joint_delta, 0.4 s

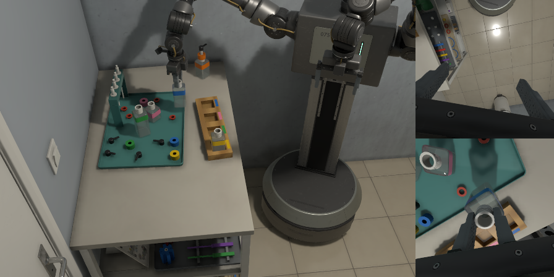R joints 6 115 -21 111 -67 18 16, 314 -619 163, 0 -1 -100, -100 -5 0, 28. L joints 158 -5 -137 94 -27 63 -162, 457 23 399, 0 0 -100, 0 100 0, 110. Torso joints 744. Base. Camera 1636 48 1289, -65 -27 -71, -35 94 -4

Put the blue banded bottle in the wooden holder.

R584529512744497481664496 B500500500
